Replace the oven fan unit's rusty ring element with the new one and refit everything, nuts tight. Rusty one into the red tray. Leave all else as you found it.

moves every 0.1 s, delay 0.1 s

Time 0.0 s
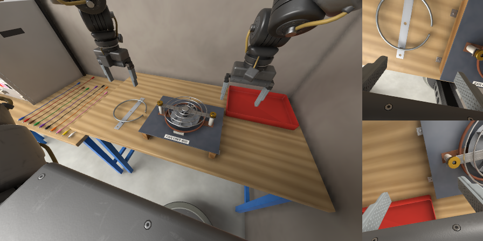C549 R554572336500600500405500531110e575479274 L439570365500600500595500469110e399493317 E518549

hold
R500497500 L500497500
R500491500e500491500 L500491500e500491500
R500482500e500482500 L500482500e500482500
R500474499e500475499 L500474499e500475500
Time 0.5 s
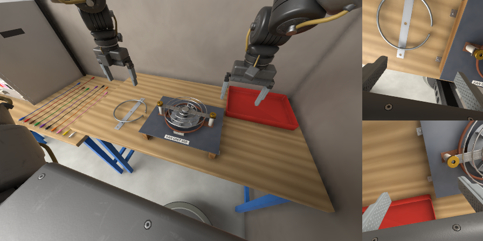C549 R554571336500600500405500531110e574480274 L439570365500600500595500469110e400494317 E518549

R500471499e499474498 L500470499e501473498
R500472499e500475498 L500472500e501474499
R501476500e500477500 L500476500e501476500
R501479500e500478501 L501479500e500478501
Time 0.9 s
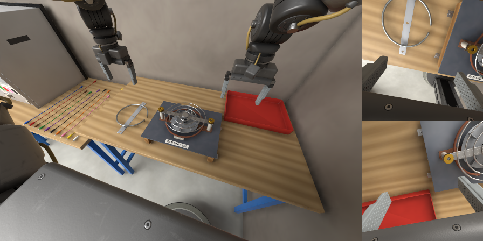C549 R554570336500600500405500531110e574480274 L439568365500600500595500469110e400493317 E518549

R500484501e501479503 L501483500e498480502
R500492500
hold
hold
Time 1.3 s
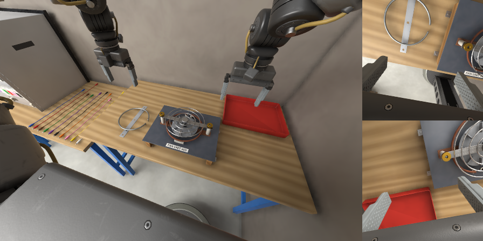C549 R554572336500600500405500531110e575479275 L439570365499600500595500469110e400493317 E518549

hold
hold
R500499499
L500501499
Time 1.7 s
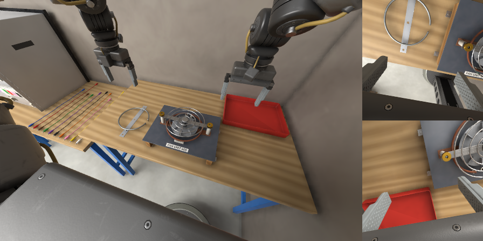C549 R554572336500600500405500531110e575479274 L439570365500600500595500469110e399493317 E518549

L499508500501500502500e501498500
L499521498503500504500e504497501
L500536494504500506500e507496501
L501549486504500505500e509496501
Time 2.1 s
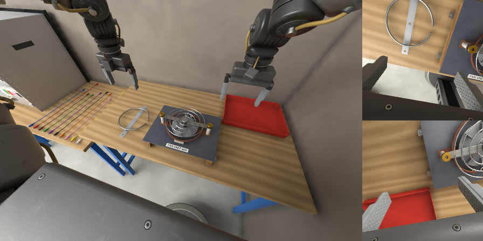C549 R554572336500600500405500531110e575479274 L439576365496600502595504469110e400493317 E518549

L501557475503498503500e510495501
L502558462501496499500e510494500
L503553452499493496500e509494500
L503543448497491494500e508495499
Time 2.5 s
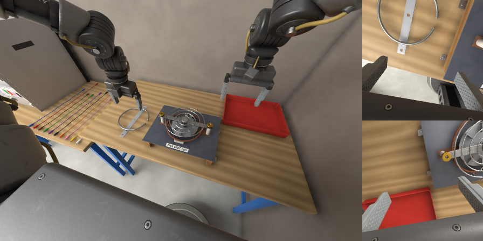C549 R554572336500600500405500531110e575479274 L439598354493600505596508472110e404491318 E518549

L503532451496490494500e506496499
L503519463497492495500e503497499
L502509480498495497500e501498499
hold
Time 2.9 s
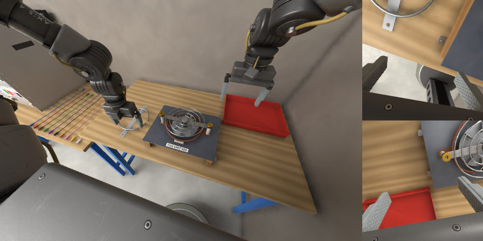C549 R554572336500600500405500531110e575479274 L440609337499600501599501484110e407489318 E518549

L500500499
hold
hold
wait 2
L498499501
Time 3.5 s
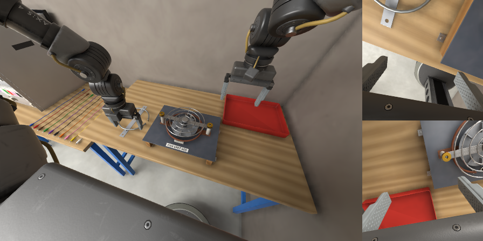C549 R554572336500600500405500531110e575479274 L440609336500600500599500485110e407489318 E518549

L494497502501500500500
L491495503502500500500
L488493503502501500500
L485492503503501500500
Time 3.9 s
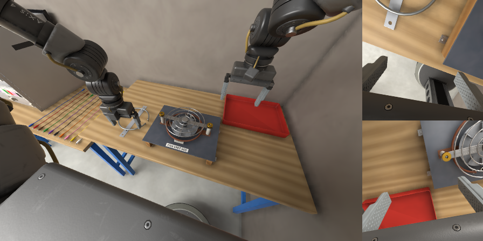C549 R554572336500600500405500531110e575479274 L438608337500600501599500484110e405488316 E518549

L482490504503500501500
L480490504503500501500e487493484
L478489503503501501500
L476488502504501500500
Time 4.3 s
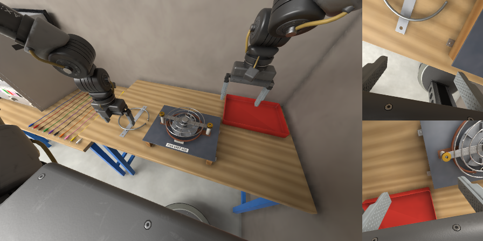C549 R554572336500600500405500531110e575479274 L431604338499600505599502484110e399487311 E518549

L474488501504501500500
L472488500504501500500
L471489498503502500500
L471490495503502499500
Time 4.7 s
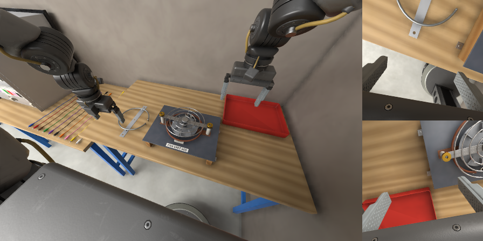C549 R554572336500600500405500531110e575479274 L420599339500599511598502482110e390486301 E518549

L473492493503502498500
L474495491503503498500
L475497490502504498500
L476500489502505497500
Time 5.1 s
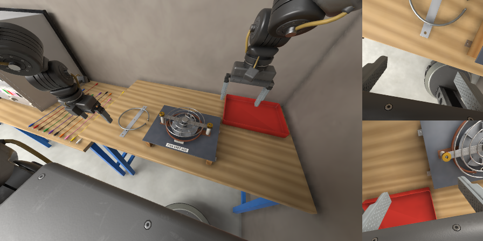C549 R554572336500600500405500531110e575479274 L409597336503599514598500478110e378488289 E518549

L480503487502506496500e470520469
L484507486502507495500e468526470
L488510485501508495500e470530473
L492512486501509495500e472532476
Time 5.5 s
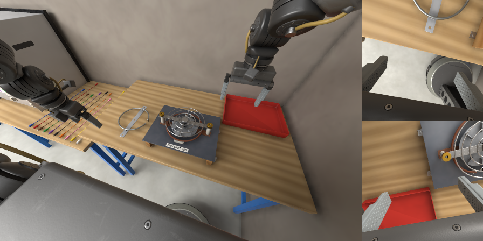C549 R554572336500600500405500531110e575479275 L402598331511598516595495470110e366496276 E518549

L498514486501512494500e473535478
L503516487502514493500e475538481
L508518488502515493500e478541487
L513519489502517493500e480544492
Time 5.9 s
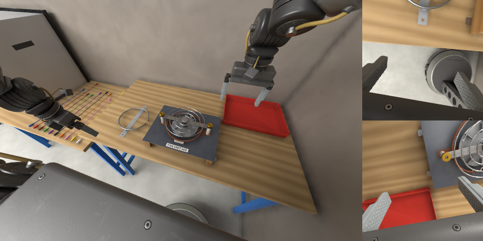C549 R554572336500600500405500531110e575479274 L401604326522596516588487455110e356509268 E518549

L517518491502519493500e483543497
L521518492503521492500e487543501
L525516494504522493500e489541505
L528515495505523493500e492542510
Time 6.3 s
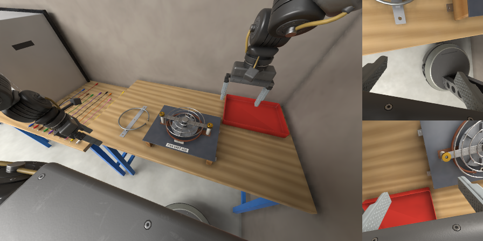C549 R554572336500600500405500531110e575479274 L408611322536593512572481433110e349526266 E518549

L529513496506525494500e496539515
L530510498506526495500e499534521
L530508498507527496500e500530523
L529505499507527497500e503526527
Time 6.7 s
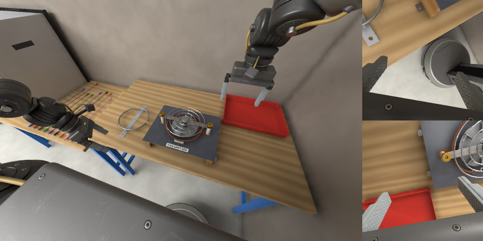C549 R554572336500600500405500531110e575479274 L420616321546589505543483411110e347541271 E518549

L528503500508528497500e506521529
L526502500509529498500e508516531
L522500501509529500500e509510531
L519498501510528501500
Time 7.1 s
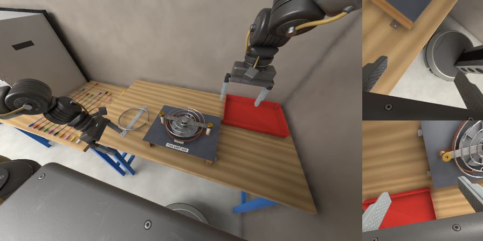C549 R554572336500600500405500531110e575479274 L430618321549587496505493400110e349550282 E518549

L516497501510528502500
L513495502510527503500e512499528
L509494504509526504500e512495527
L506493505509526504500e512487525
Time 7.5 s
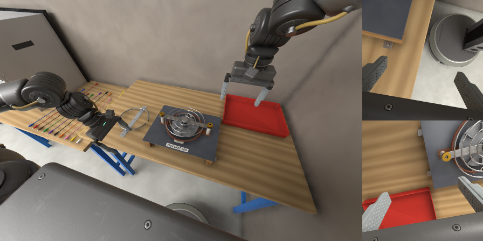C549 R554572336500600500405500531110e575479274 L436617321544589490468505405110e354552294 E518549

L502493506509525505500e513481522
L499491506509523506500e511477519
L496490506509521507500e511478516
L494489506508520507500e512478514
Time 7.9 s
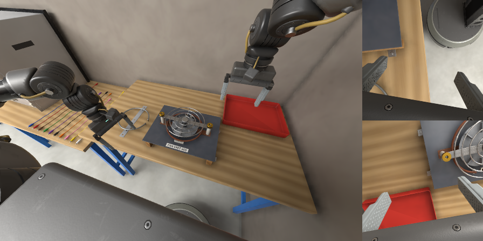C549 R554572336500600500405500531110e575479274 L437614324534593488438512422110e359545303 E518549

L492489507508519508500e510477512
L490488507507518508500e511477510
L489488507507516508500e510476507
L489488507506514508500e508477505
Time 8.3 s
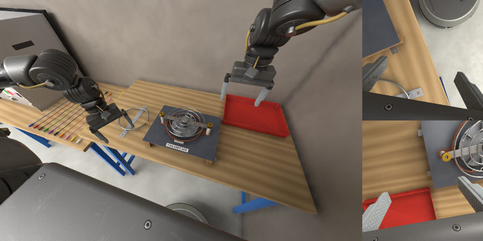C549 R554572336500600500405500531110e575479274 L433609326521597491419512442110e363536307 E518549

L488488506505513507500e508478502
L488488506504512507500e507479501
L489489505504510506500e507482500
L489490505504508506500e506483499
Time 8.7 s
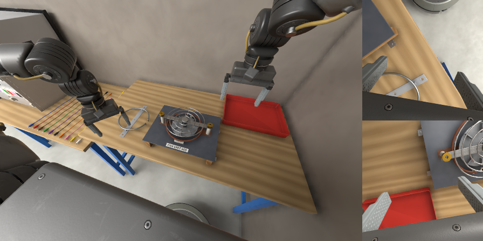C549 R554572336500600500405500531110e575479274 L429604329511599495410508458110e366528309 E518549

L490490504503507506500e505483499
L491491503502506505500e504486498
L492492503502505504500e503489498
L493494502502504503500e502491497
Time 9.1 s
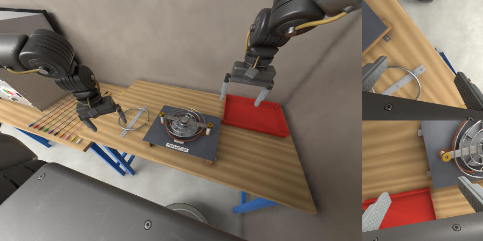C549 R554572336500600500405500531110e575479274 L425601330503600498406502467110e368521308 E518549

L495495502502503503500
L497497501
hold
hold
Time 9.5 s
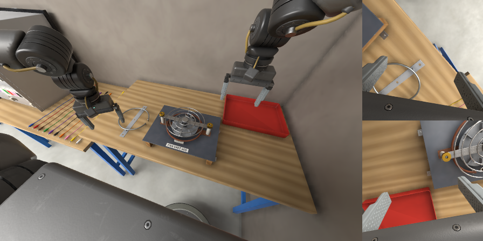C549 R554572336500600500405500531110e575479275 L423599331500600500404500470110e368519307 E518549

hold
R499501497500511500460 L507499499500511500460
R499503493500524500460 L515498498500524500460
R498505488500540500460 L526497496500541501460
R498507486500551500460e523509504 L534497496500552501500e528479519
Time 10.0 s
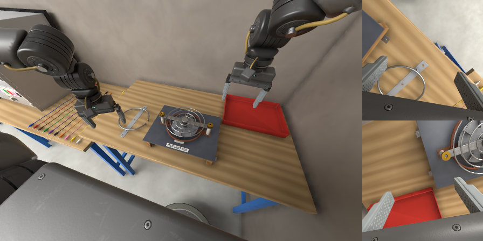C549 R553572335500600500410500544092e576479275 L426599331500600500401500484110e371517309 E518549

R497508484500559500463e526512506 L538496495499559500460e533477521
R498509483500561500500e525512506 L539496496499561500460e534480520
R497508483500562500500e520509504 L538496495500562500471e535483520
R496508483500561500500e517509503 L538497495500561499500e535485519
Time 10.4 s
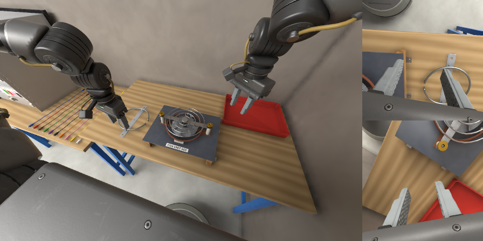C549 R552575329500600500464500593040e585483276 L439597329499600500417499556054e382509317 E518549

R495508483500562500500e516509503 L538496495500561499500e536486517
R496508483500562500500e515510503 L538496496500561500500e537488516
R496508483500562500500e514510503 L538496496500562500500e537490515
R497508483500561500500e513509503 L538496496499562500500e537491514
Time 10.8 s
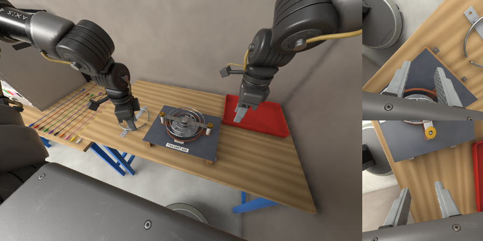C549 R551579323500600500545500589040e591487278 L454596328499600501486499599040e398503324 E518549

R496508483500561500500e512509504 L538496495499561500500e537492512
R496508483500561500500e511509504 L538496495500561500500e538492511
R496508483500562500500e510509504 L538497495500562499500e538493509
R497508483500562500500e509508503 L538497495500561500500e537494507
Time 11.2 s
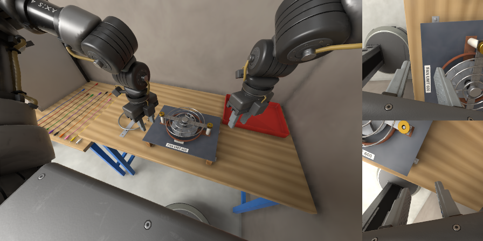C549 R549582315500600500599500517040e597491279 L471594326500600500572500569040e417499330 E518549

R496509483500562500500e508508503 L538496495500561500500e537496506
R496508483500562500500e507508503 L536496496500557500500e535496504
R496508483500561500500e506507504 L528497497500546500500e527496502
R496508483500561500500e505507504 L520498498500534500500e520498501
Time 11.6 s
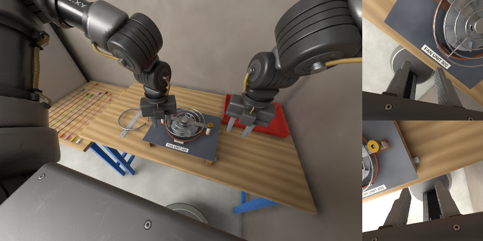C549 R548585309500600500584500446040e599493280 L484593324500600500600500505040e428497331 E518549

R496508483500561500500e504506503 L510499498500519500500e510499501
R496508484500562500500e503505503 Le503500500
R496508483499562500500e502505503 L500500500
R496508483500561501500e501504503
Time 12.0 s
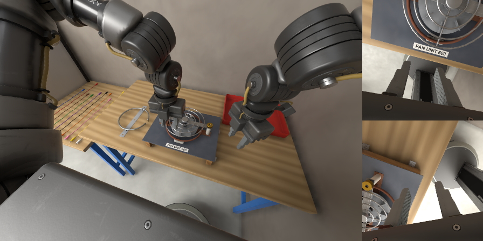C549 R546588303500600500517500401040e600496282 L489593323500600500596500474040e433497332 E518549

R496508484500560500500e500503503
R497508484500558500500e499503503
R497506487499548500500e499503503
R498504490500534500500e500501502
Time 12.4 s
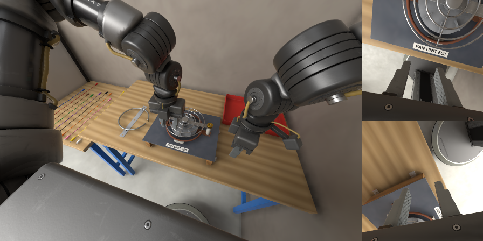C549 R545591297500600500440501420040e600497283 L489593323500600500597500474040e433497332 E518549

R498502495500519500500e500500501
hold
hold
hold
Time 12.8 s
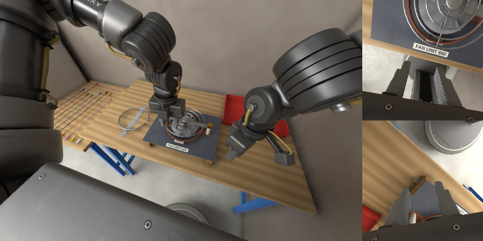C549 R544593294500600500418500443040e600498283 L489593323500600500597500474040e433497332 E518549

B500500505
B500500519
B500500538
L498500500 B500500552
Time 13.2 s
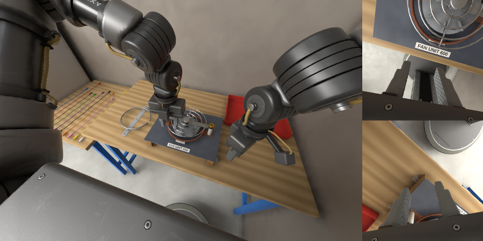C549 R544593294500600500418500443040e600498282 L489593324500600500597500474040e434497333 E518549

R497500501 B500500555
L497500500 B500500547
B500500528
L503499499500500500500 B503500510
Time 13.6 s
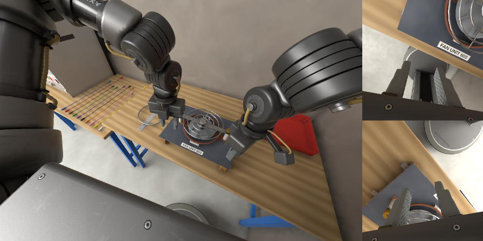C549 R544593294501600500418501443040e602498282 L489593323500600500597500474040e435497332 E518549

R504500498500500501500 B514500500
B529500498
L502502504 B544500499
B553500500
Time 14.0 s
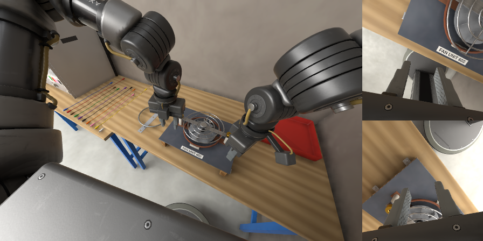C548 R544592295500600501418500443040e600498283 L489592324500600501597500474040e432497332 E518549

B558500501
B555500501
B549500500
B536500500
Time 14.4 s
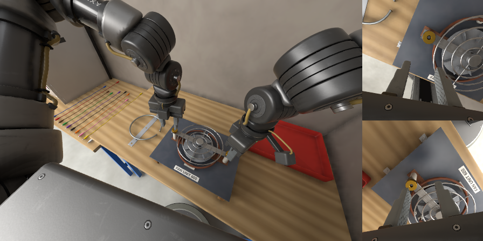C549 R544593294500600500418500443040e599498280 L489593323500600500597500474040e432497328 E518549

B521500500
hold
hold
hold
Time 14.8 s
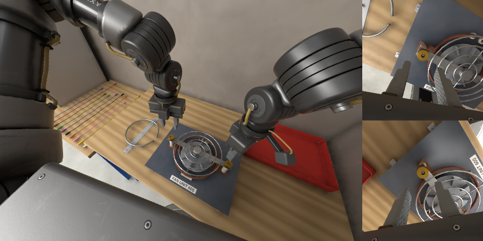C549 R544593294500600499418499443040e600498282 L489593323500600500597500474040e433497331 E518549

hold
hold
hold
hold
